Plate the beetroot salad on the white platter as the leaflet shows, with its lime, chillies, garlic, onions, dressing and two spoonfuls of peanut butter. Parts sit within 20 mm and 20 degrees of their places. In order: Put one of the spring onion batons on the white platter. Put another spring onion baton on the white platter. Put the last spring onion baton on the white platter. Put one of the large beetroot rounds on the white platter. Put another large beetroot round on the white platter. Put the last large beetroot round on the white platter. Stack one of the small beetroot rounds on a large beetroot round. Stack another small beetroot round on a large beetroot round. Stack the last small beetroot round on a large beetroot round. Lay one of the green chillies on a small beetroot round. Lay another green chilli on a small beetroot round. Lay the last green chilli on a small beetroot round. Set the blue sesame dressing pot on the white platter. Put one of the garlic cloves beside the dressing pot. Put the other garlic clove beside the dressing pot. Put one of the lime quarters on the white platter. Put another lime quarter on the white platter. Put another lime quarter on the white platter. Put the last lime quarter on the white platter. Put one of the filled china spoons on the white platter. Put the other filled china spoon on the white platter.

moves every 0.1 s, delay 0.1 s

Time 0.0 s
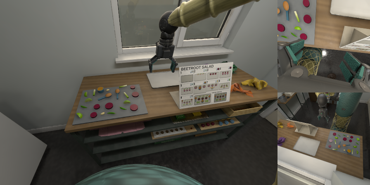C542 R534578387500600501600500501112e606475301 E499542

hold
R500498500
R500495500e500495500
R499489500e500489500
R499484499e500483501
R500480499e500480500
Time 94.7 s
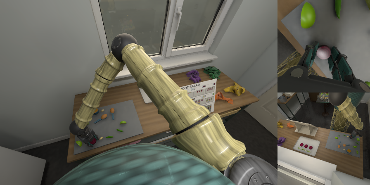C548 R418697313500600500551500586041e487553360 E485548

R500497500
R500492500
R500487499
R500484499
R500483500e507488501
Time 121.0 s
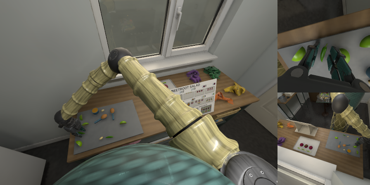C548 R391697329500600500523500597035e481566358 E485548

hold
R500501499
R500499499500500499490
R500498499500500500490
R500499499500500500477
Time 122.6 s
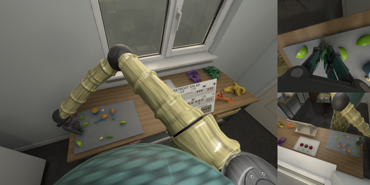C548 R391692328500600500523500597012e482562358 E485548

R500491500
R500496499
hold
hold
hold
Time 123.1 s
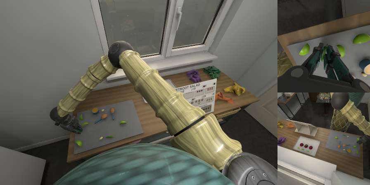C548 R391687328500600500523500597012e483559358 E485548

R503494502
R507488505
R516485513500498500500e519489510
R525487519500496500500e529489515
R534490527500494500500e537488518
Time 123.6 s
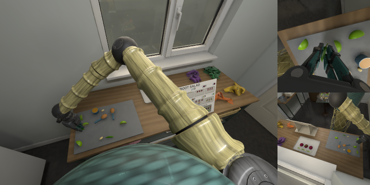C548 R397682333500600500521500598012e491555363 E485548

R540493531499492500500e540489518
R543495533499491499500e543491518
R543498533500490499500e544494517
R542499533500490500500e543495515
R542500533500491500500e543495513
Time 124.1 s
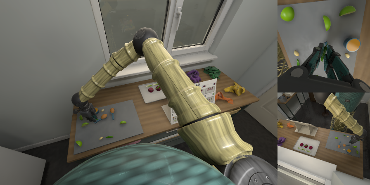C548 R417680349500600500505500600012e509551370 E485548

R542500533500491500500e543496511
R542500533500490499500e544498510
R542499534500491499500e543498508
R542500533500491499500e542497506
R542500533500490500500e543499505
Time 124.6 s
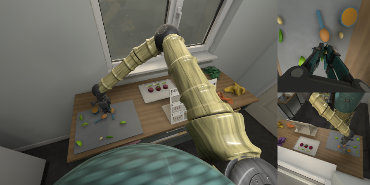C548 R441680368500600500488500599012e533549376 E485548

R542500533500490500500e544501504
R543500533500491500500e542500502
R542500533500491499500e541499500
R541499533500491499500e540501499
R542500533500491500500e540502498
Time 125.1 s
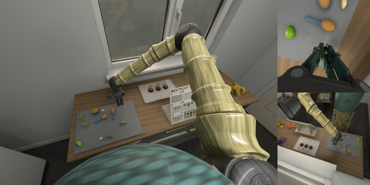C548 R464680386500600500470500595012e557548378 E485548

R542500534500491500500e539503497
R541500533500490500500e536504496
R542500533500490500500e535504495
R541499533500491500500e534504494
R542499533501491499500e531505494
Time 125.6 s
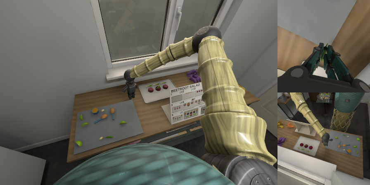C548 R487680405500600499453500588012e578551376 E485548

R542500533501491499500e531506493
R541500532500491500500
R541501533500491500500
R541501534500490500500e525508493
R541502533500490500500e524511493
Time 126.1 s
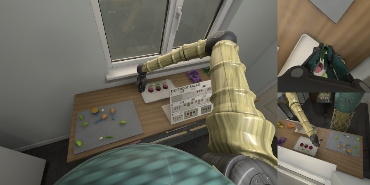C548 R513680425500600499436500577012e597555372 E485548

R540505531501492500500e520511494
R536507529501493500500e516511495
R529509523501495499500e509511498
R520512516500497499500
R511514510
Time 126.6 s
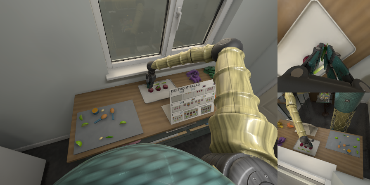C548 R530684438500600500428500570012e604561370 E485548

R505515504501500500500
R501513501
R500510500
R499507499
R499504499
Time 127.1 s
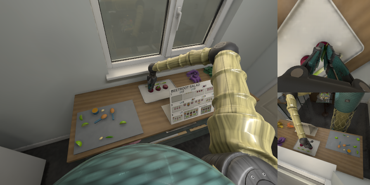C548 R532691440500600500428500569012e603565371 E485548

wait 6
R499500499
hold
hold
hold
hold
R499501500
hold
hold
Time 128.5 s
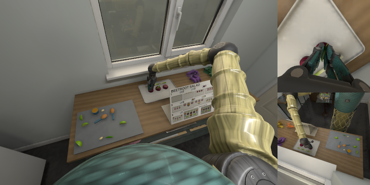C548 R532692440500600500428500569012e602565371 E485548

R500500500500500500504
hold
hold
hold
hold
R499498499
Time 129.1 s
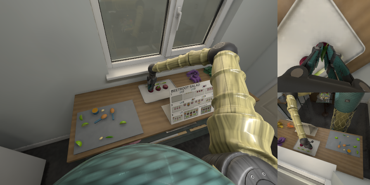C548 R532692440500600500428500569016e602565371 E485548

R499496499500500500511
R500494500
R500493500
R500491499
R499490499e503498499
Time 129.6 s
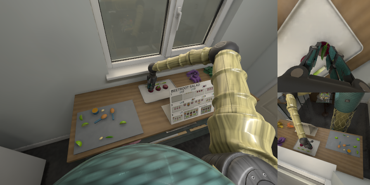C548 R532689440500600500428500569027e603564371 E485548

R499493500
hold
hold
hold
R498494497500500500503
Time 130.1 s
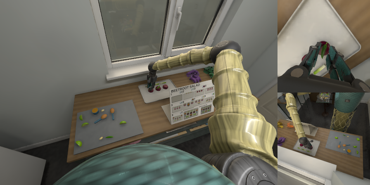C548 R532688440500600500428500569027e604563370 E485548

R496488494500500500503
R491486487500501500500
R485489479500502500500
R479490470500505500500e499489499
R474492462500507500500e498488499
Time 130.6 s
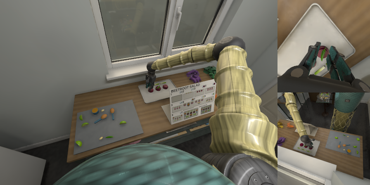C548 R526682431500600500431499572030e605557369 E485548

R471494458500508500500e493488501
R469496457499508500504e488488503
R469499457499508500500e486491504
R469500456499508500500e485491504
R470500456499508500500e483493505
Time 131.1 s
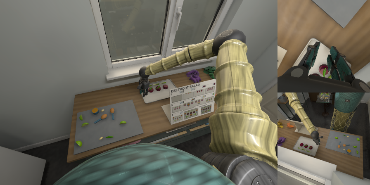C548 R511680410500600501441499581034e600552370 E485548

R469499456499508500500e479494506
R469499456500508500500e478494506
R469500457500508500500e476495506
R469499456499508500500e475494506
R470499456499508500500e472496506
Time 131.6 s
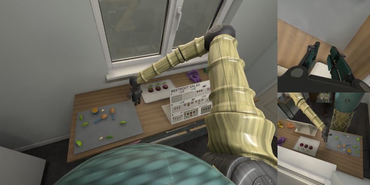C548 R494680387500600501455499589034e589548373 E485548

R469500456500508500500e470498507
R469500457500508500500e469501507
R469500456499508500500e466501506
R469500456499508500500e464501505
R470500457500508500500e462502504
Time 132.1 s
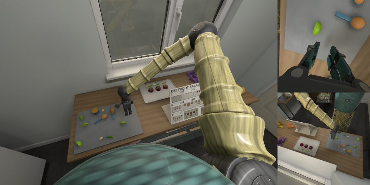C548 R477680362500600500469500595034e572547376 E485548

R470500456500508500500e462504504
R469500456500508500500e460506503
R469501456499508500500e457507501
R469503457500508500500e458510501
R470505458500508500500
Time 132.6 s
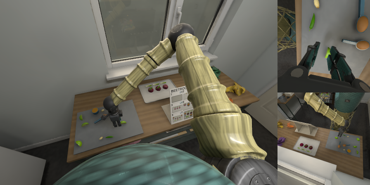C548 R459680336500600501486500599034e544550378 E485548

R473509461500507501500
R477513466500505501500e463519497
R485518477
R492522489499501500500
R497519496
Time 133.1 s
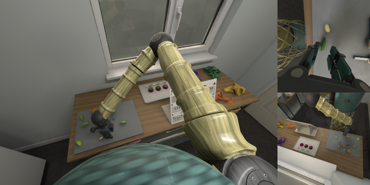C548 R448689321500600500494500600034e527559377 E485548

R499514500
R500507500
hold
hold
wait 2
R501500500
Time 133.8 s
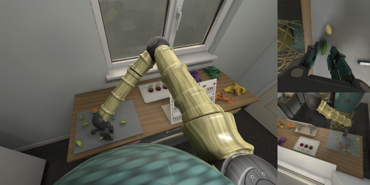C548 R448692321500600500494500600034e525562377 E485548

hold
hold
hold
R500505500e501506501
R501510500e500510501
R501511501e500509501
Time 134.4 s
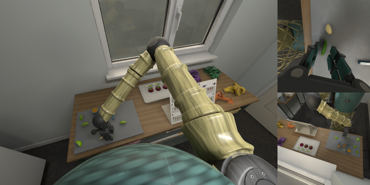C548 R448693321500600500494500600034e526563377 E485548

R500509500e498508500
R500505500
R500501500
R500501500
hold
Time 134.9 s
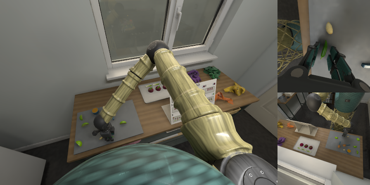C548 R449697321500600500494500600034e525566377 E485548

hold
R500500500
R500498501500500500475
hold
hold
hold
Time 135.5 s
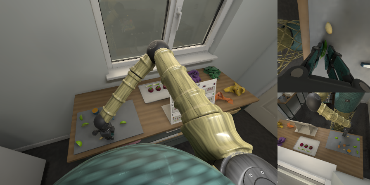C548 R449697321500600500494500600013e525565377 E485548

hold
R500499500
R500497500
R500492500
R500488499
R500484499
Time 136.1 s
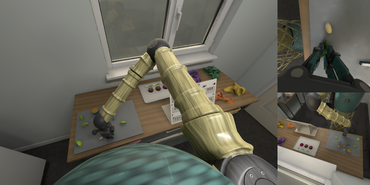C548 R449694321500600500494500600012e526563377 E485548

R500483500e506490500
R500487500
R500492500
hold
R499498500
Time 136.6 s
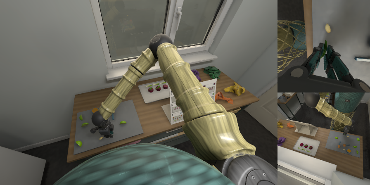C548 R449688321500600500494500600012e528559377 E485548

hold
hold
R502494502
R506489506500501500500
R514486514500504500500
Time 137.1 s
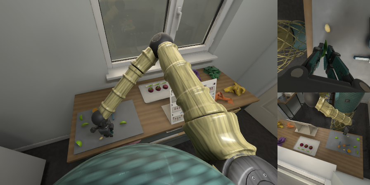C548 R450685323500600500494500600012e530556377 E485548

R522487522500508500500e534488503
R530490531500514500500e547491504
R535494537500519500500e553493503
R537496538500521499500e553495501
R537498538500522499500e552496499
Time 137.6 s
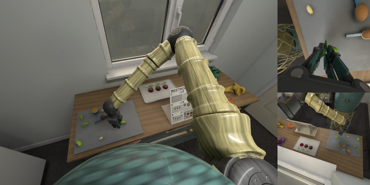C548 R464680338499600500518500598012e549552378 E485548

R535499538500522499500e549497497
R536500538500521500500e547498494
R536500538501521500500e547499493
R537500539501522499500e545500492
R537500538500522499500e542500490
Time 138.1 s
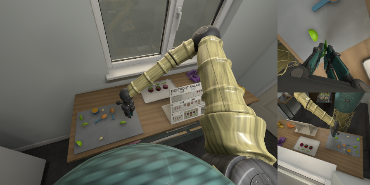C548 R486680361500600500560500580012e582551375 E485548

R536500538500522500500e539500489
R536499539501522500500e538500488
R536500538501521499500e536502488
R536501538500521499500e533503488
R536500539500521499500e531501488
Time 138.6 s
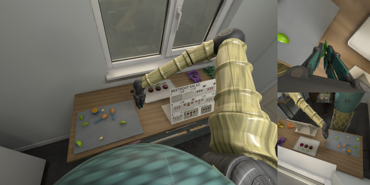C548 R507680382500600500587500549012e603551369 E485548

R536499539500522499500e529502488
R536500538501522500500e526502488
R536500539501522500500e523504489
R536499539501522499500e520504490
R536499539500521499500e517503491
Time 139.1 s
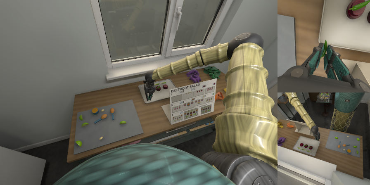C548 R527680404500600500600500509012e616554363 E485548

R536500539500521500500e515504492
R535500538501522500500e512505494
R536500538501522499500e510505495
R536499539501521499500e508506496
R536500539501521499500
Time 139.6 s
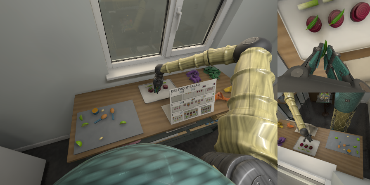C548 R547680426500600500595500469012e623557360 E485548

R536501538500522500500
R536502538500522500500e500507501
R534505537501520499500e499511502
R531507534501517499500e497511503
R525510527501511499500e495513505
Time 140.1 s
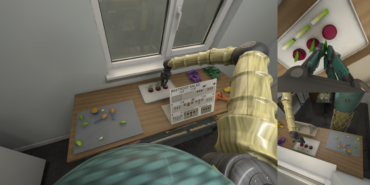C548 R565682444500600499578500437012e623560360 E485548

R518513520501506499500e494512505
R510515510
R503515504501501500500
R499513500
R499509499
